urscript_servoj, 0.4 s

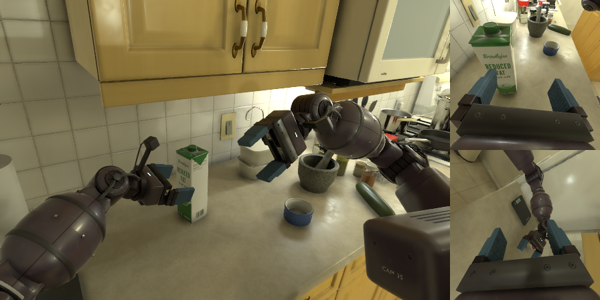R joints 102 68 -37 117 -52 54 87, 565 -30 319, -9 90 -42, 27 43 86, 75. L joints 94 62 -52 93 -48 42 -58, 761 54 183, 13 -94 -30, -99 -10 -14, 94. Torso joints 125. Camera 214 293 553, 74 -52 -42, -55 -83 5
servoj([1.7776, 1.1821, -0.6505, 2.0475, -0.9139, 0.9390, 1.5212]) # right
rq_move(52) # right
servoj([1.6461, 1.0790, -0.9011, 1.6217, -0.8294, 0.7311, -1.0124]) # left
rq_move(0) # left
set_torso([0.125])

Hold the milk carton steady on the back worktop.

servoj([1.8779, 1.1492, -0.7496, 2.0129, -0.9476, 1.0042, 1.6652]) # right
servoj([1.5711, 0.9851, -0.8981, 1.4608, -0.8053, 0.6717, -1.0191]) # left
